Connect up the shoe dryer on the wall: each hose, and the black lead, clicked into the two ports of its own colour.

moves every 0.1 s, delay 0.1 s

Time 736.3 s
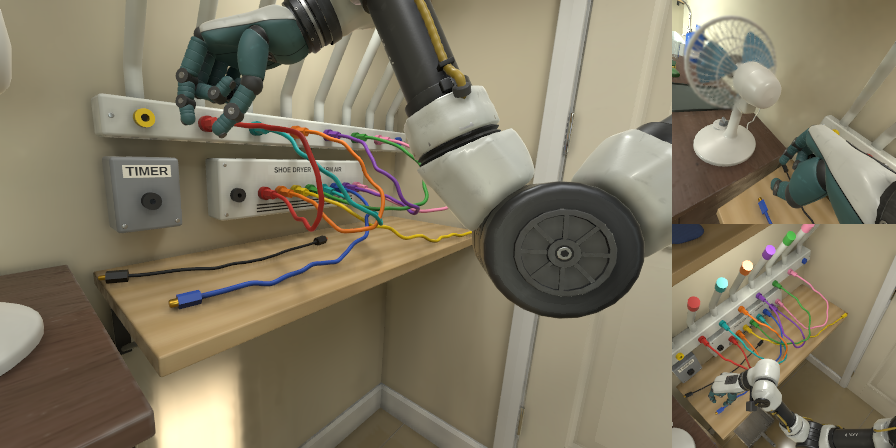C512 R465488335466592479408472527011t515528625i515566625m507544574r490540566l479539560e543511307

R493522503485516499500
R493523504486516499500
R494524505486517499500
R494526506487516499500
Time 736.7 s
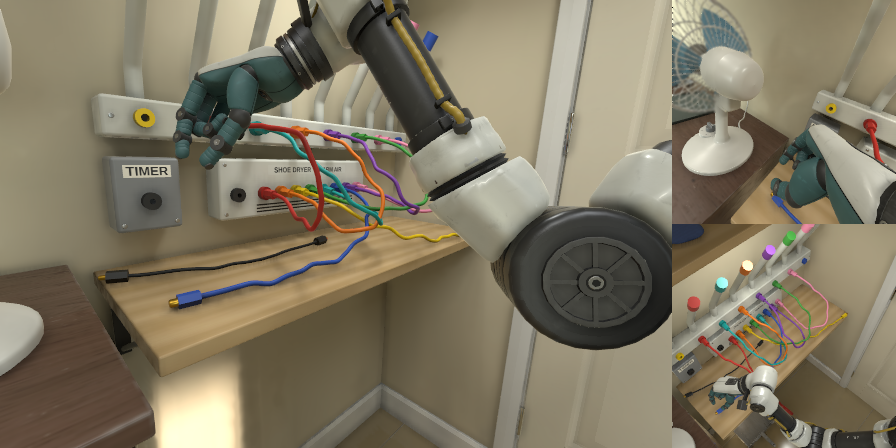C512 R462497337462587469415480550011t515528625i515566625m507544574r490540566l479539560e546515305

R495528507487517500500
R496530509487517500500
R497533510487518501500
R498535511488518501500
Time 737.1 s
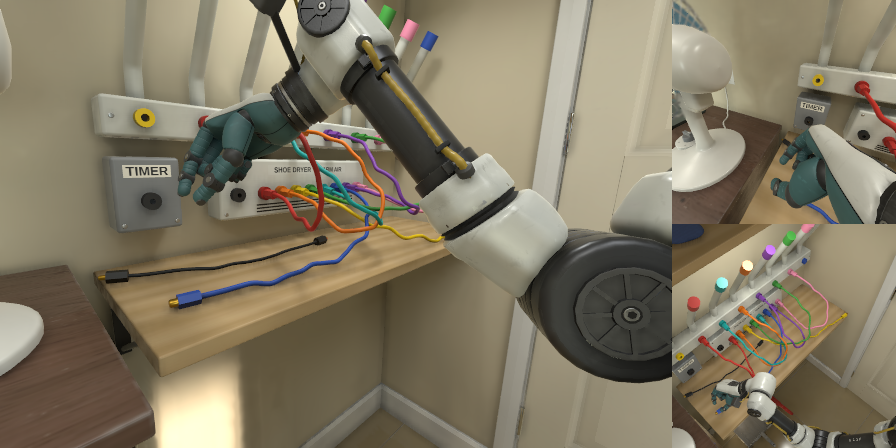C512 R460510341453580463431492572011t515528625i515566625m507544574r490540566l479539560e552520303

R499537512489517501500
R500539513490516501500
R501539512491514501500
R501536511493512501500
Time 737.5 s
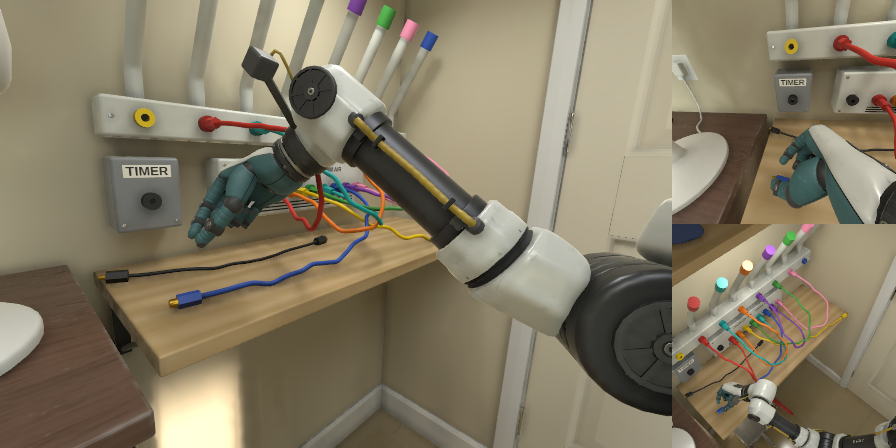C512 R459524345445575463446501584011t515528625i515566625m507544574r490540566l479539560e558524302

R500528508495508501500
R500520504498504501500
R500510501
R500504500500501500500
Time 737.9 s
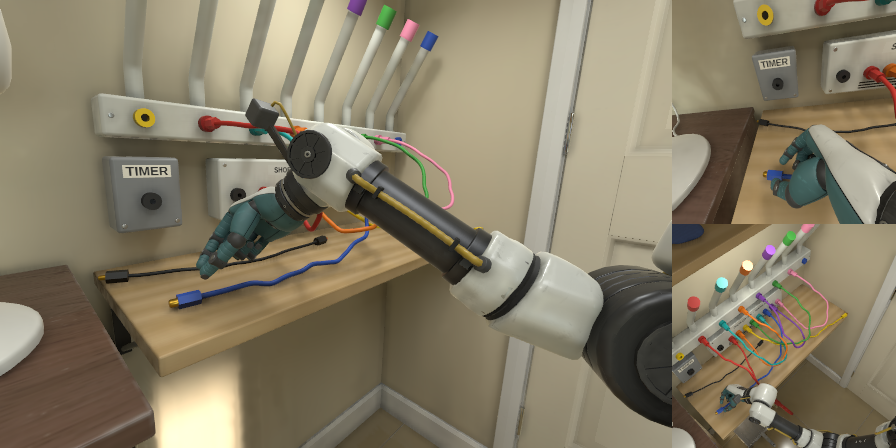C512 R459532347442573464451504587011t515528625i515566625m507544574r490540566l479539560e562527302

hold
hold
R501498499
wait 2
R497502498
R493507498500499500500
